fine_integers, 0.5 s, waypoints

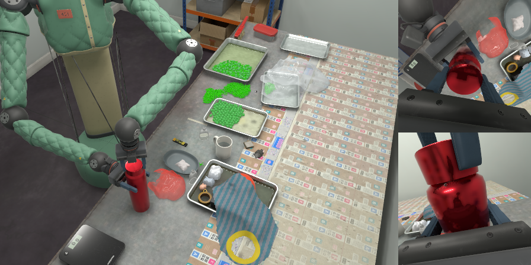R 956 100 193, 73 68 -3, 68 -73 0, 80. L 940 87 279, 0 -1 -100, 16 99 -1, 66. Camera 1830 33 1376, -65 24 -72, 33 94 1
95571,10044,19328,-18118,-7210,-17592,7952,94002,8737,27897,2452,31306,-135,6625

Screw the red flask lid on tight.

95388,10259,19248,-17851,-7551,-17303,7856,94023,8800,27905,3136,31256,-145,7625
